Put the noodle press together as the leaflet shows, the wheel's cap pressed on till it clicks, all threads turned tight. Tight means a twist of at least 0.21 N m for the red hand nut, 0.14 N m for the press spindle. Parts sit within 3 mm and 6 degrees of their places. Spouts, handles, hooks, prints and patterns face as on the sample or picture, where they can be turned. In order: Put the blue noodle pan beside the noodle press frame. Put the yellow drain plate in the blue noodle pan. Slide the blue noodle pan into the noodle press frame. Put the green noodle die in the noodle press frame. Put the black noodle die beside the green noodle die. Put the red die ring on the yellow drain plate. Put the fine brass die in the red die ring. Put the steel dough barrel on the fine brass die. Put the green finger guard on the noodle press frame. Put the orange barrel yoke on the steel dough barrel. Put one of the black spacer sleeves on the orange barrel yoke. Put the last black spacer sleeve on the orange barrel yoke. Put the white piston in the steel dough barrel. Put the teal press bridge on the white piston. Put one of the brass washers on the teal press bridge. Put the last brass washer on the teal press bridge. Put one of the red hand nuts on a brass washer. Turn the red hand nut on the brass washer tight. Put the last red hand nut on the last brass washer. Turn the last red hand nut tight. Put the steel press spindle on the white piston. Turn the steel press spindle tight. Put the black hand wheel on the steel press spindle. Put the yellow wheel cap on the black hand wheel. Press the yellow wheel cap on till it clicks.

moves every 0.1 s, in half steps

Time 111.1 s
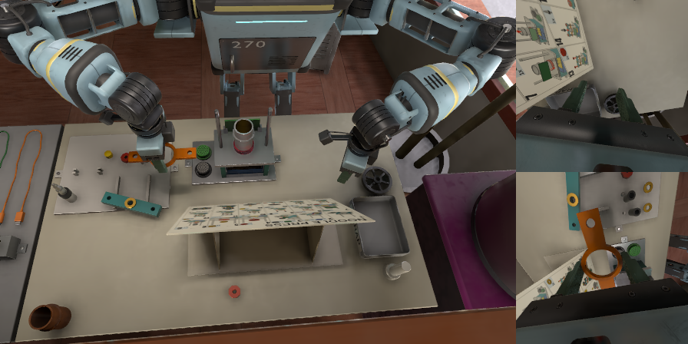C564 R449670347500600501491499600067e381618387 L562684345500600500535500594054e627617385

R579428505
R582430510
R584438518500502500500
R588442528
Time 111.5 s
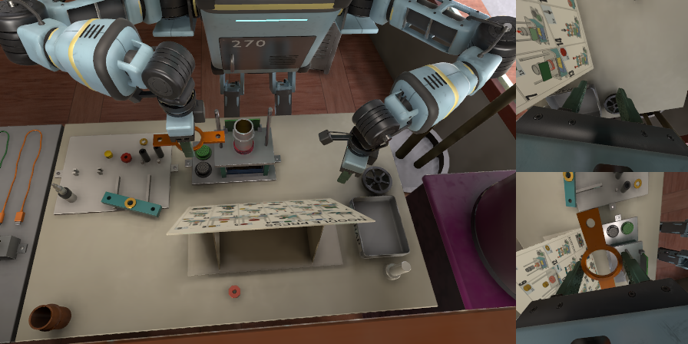C564 R467655350500600500491500600067e393609377 L562684345500600499535501594054e627616385

R588454537e564452467
R588468548
R585480559
R578496563
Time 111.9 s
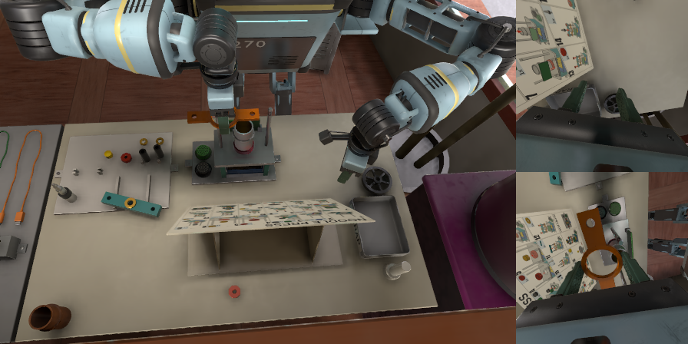C564 R486649361500600500491500600067e408599370 L562684345500600499535501594054e627617385

R566510561502502499500
R544514544
R523514528500500500500
R510514513
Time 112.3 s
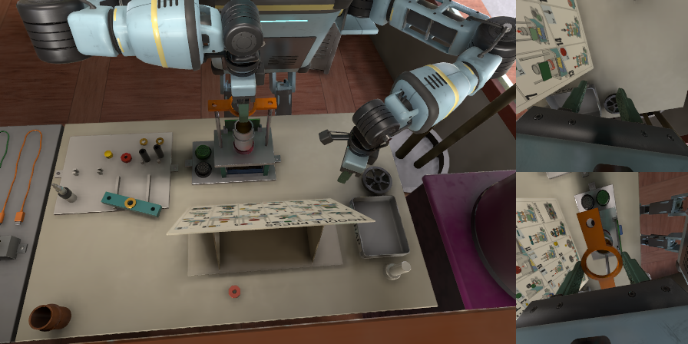C564 R495652370500600500492500600067e418597367 L562684345500600499535501594054e627616385

R503512505
R501508502
hold
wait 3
R502502499
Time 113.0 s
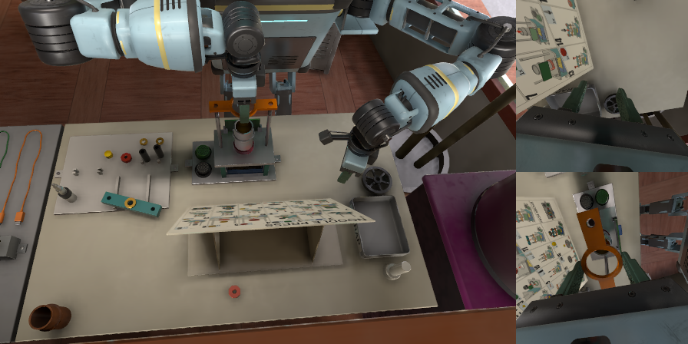C564 R495653370500600500492500600067e418598366 L562684345500600499535501594054e627617385

R502506499
R500510500
R500510500
R500510500e500500500
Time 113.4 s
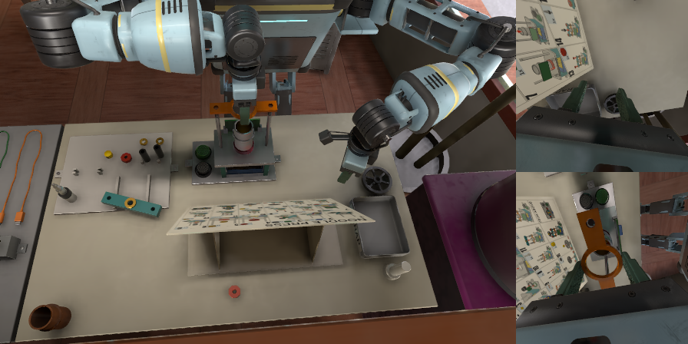C564 R495655370500600500492500600067e418599366 L562684345500600499535501594054e627617385

R500512500e500500500
R500512500e502502499
R500510500
R500510500
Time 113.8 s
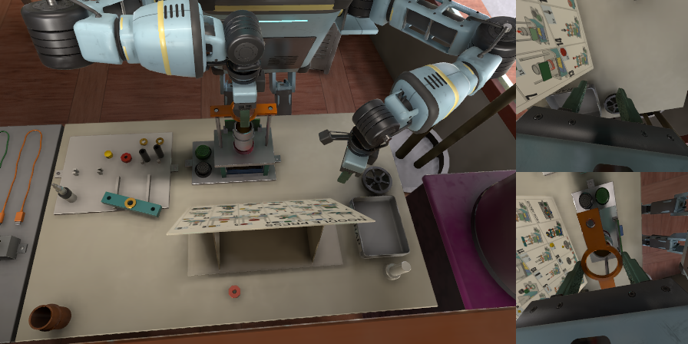C564 R495658370500600500492500600067e418599365 L562684345500600499535501594054e627617385

R500512500
R500510500
R500510500
R500512500
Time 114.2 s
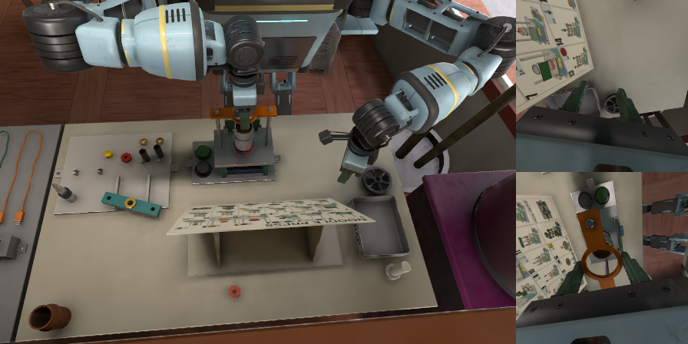C564 R495660370500600500492500600067e419600365 L562684345500600499535501594054e627617385

R500512500
R500510500
R500510500
R500510500
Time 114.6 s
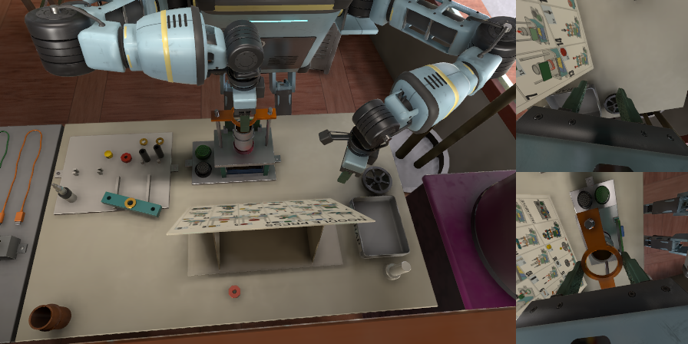C564 R495663370500600500492500600067e419602364 L562684345500600499535501594054e627617385

hold
hold
hold
R500512500
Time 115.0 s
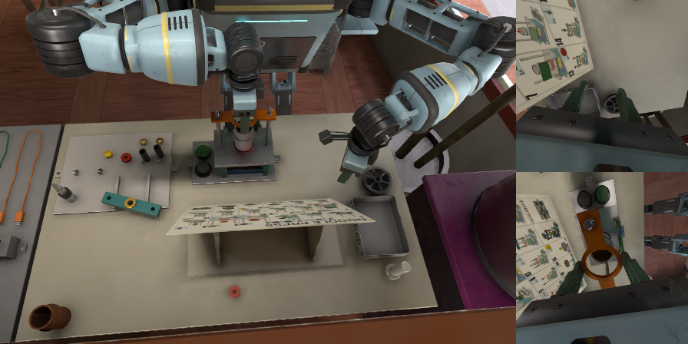C564 R495664370500600500492500600067e419602364 L562684345500600499535501594054e627617385

R500528500
R500546500
R500556500
R500556500e504522491
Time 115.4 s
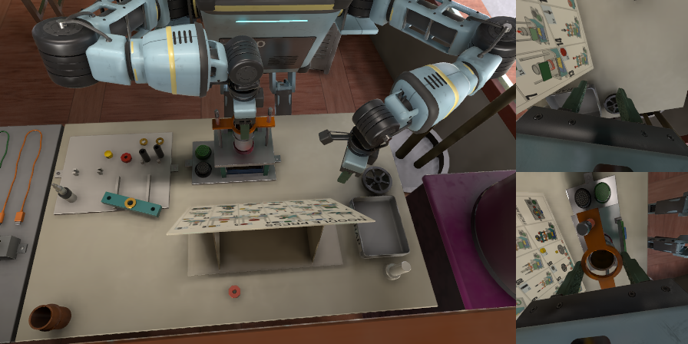C564 R495673370499600500492500600067e419607362 L562684345500600499535501594054e627617385

R500548500
R500534500
R500520500
R500508500
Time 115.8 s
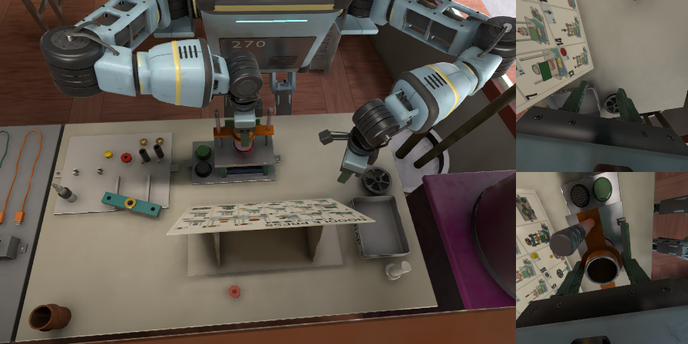C564 R495681370500600500492500600067e420611361 L562684345500600499535501594054e627616385

R500502500
hold
hold
R500500500500500500515
hold
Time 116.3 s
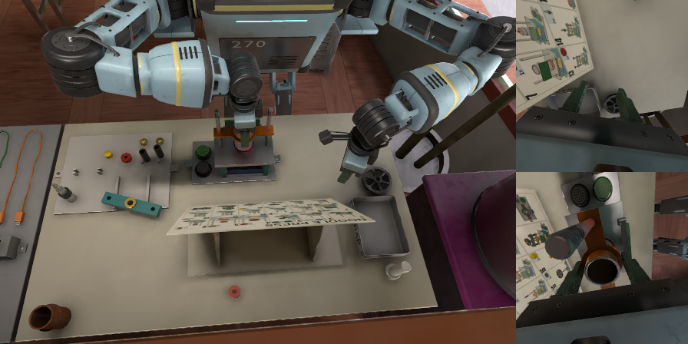C564 R495681370500600500492500600075e420611361 L562684345500600499535501594054e627617385

hold
hold
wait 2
R500494500
R500484500
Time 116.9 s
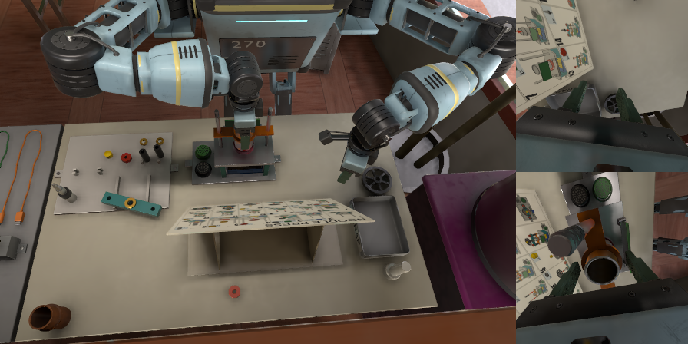C564 R495680370500600500492500600082e420611361 L562684345500600499535501594054e627617385

R500470500
R496458500
R469454499
R442460499500500500493
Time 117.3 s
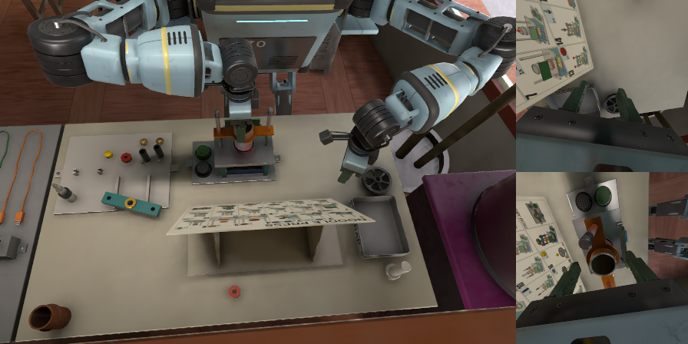C564 R491671370500600500492500600081e417607363 L562684345500600499535501594054e627616385

R417476497e417498544
R405494495500500500487e407508554
R399510494e400522563
R401520493501500502487e408532565
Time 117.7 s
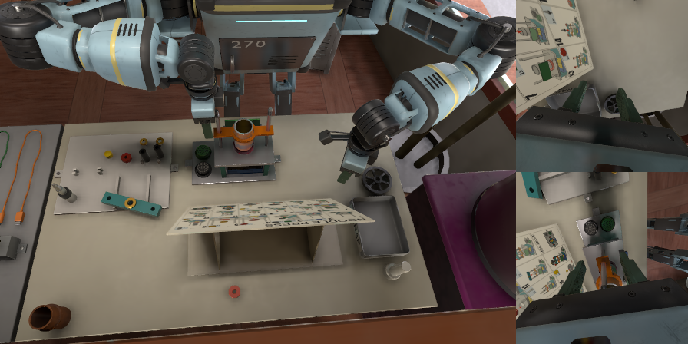C564 R470671369500600500492500600055e396609375 L562685345500600499535501594054e627617385

R404530491e416538567
R407538491501500502492e424540569
R412548496e434544573
R416554498500500500500e442542575
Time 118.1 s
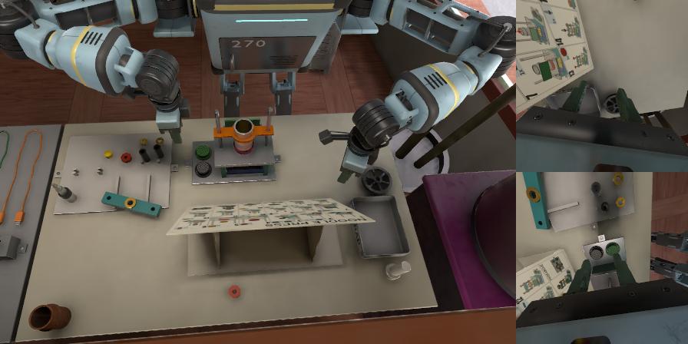C564 R450680367500600501492499600041e379618390 L562684345500600499535501594054e627616385

R421562507
R427566514
R438562520
R448556521
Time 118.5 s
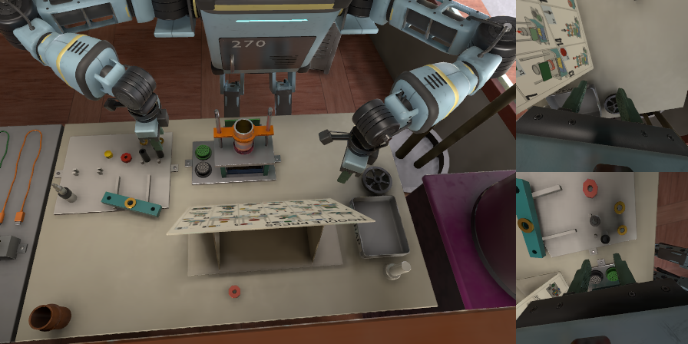C564 R435694371500600501492499600041e369627407 L562684345500600499535501594054e627616385

R463544517
R480530509
R491520505
R497514502
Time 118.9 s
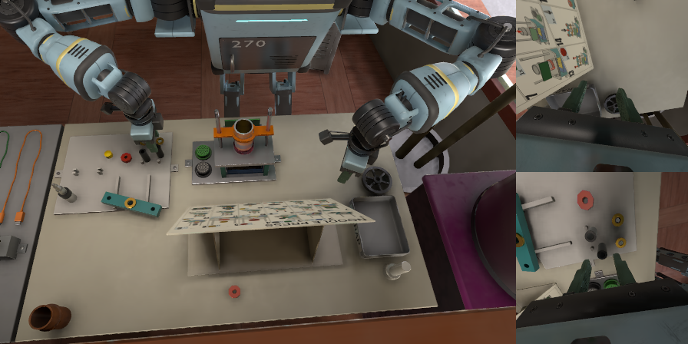C564 R430700373500600501492499600041e367630413 L562684345500600499535501594054e627616385

hold
hold
R500500500
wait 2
R500514500
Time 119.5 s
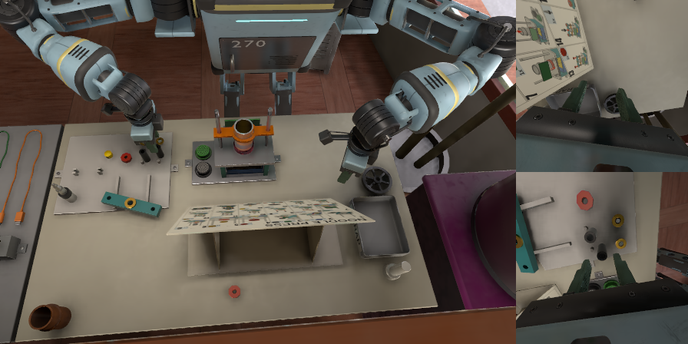C564 R430701373500600501492499600041e367630413 L562684345500600499535501594054e627616385

R500528500
R498536501
R500538500
R500534500
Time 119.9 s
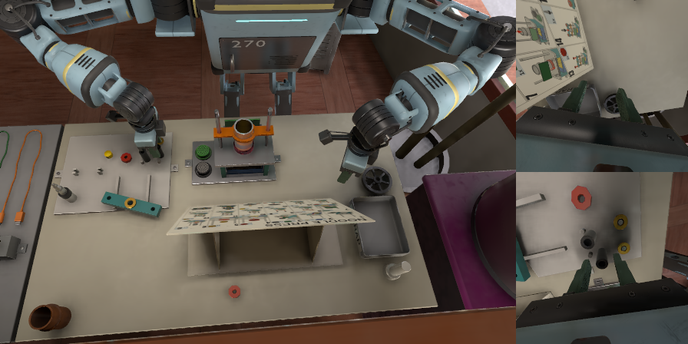C564 R430709373500600501492499600041e368631412 L562684345500600499535501594054e627616385

R500528500
R500516500
hold
hold
R501500502500500500460
